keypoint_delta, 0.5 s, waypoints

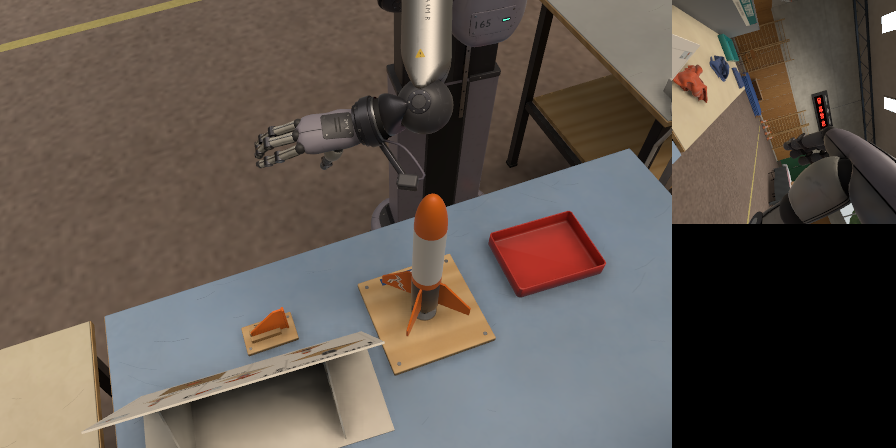R -108 602 559, -56 79 26, -82 -49 -29, 81, tips 13 -10 103, 18 89 104, 3 90 105, -11 90 102. Base. Camera 1780, -7 80 60, 100 8 0

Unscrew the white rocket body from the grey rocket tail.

R608486496628510391598590495t500500500i500500500m500500500r500500500 B500500500
